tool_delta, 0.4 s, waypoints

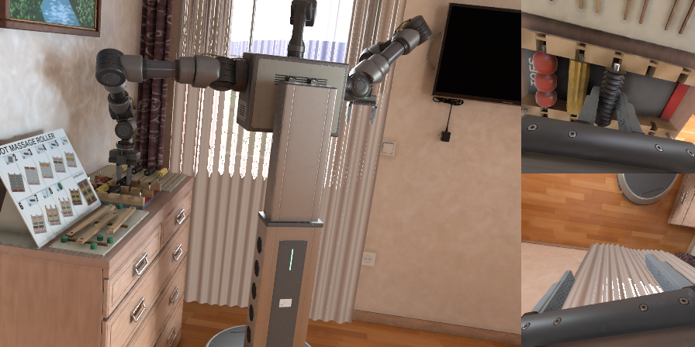R 484 254 2247, 0 100 0, -96 0 -26, 110. L -482 551 1876, 0 100 1, 99 0 -11, 27. Base. Camera 601, 3 24 97, 99 -11 0

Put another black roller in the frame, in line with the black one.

R500500500 L499500513500500500474 B500500500
